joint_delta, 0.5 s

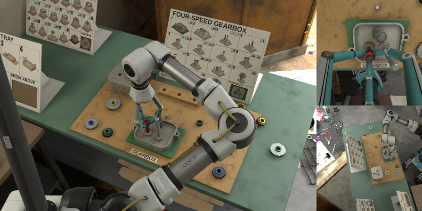R joints 137 59 -103 108 -73 98 13, 521 -238 107, 0 0 -100, -82 -57 0, 20, tips 0 -16 198, 13 8 198, -15 9 199. Torso joints 140. Base. Camera -278 -378 1157, 64 7 -77, 3 -100 -7

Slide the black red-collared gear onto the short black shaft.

R468512473526465450505485t500516495i480488491m524485490 B500500500
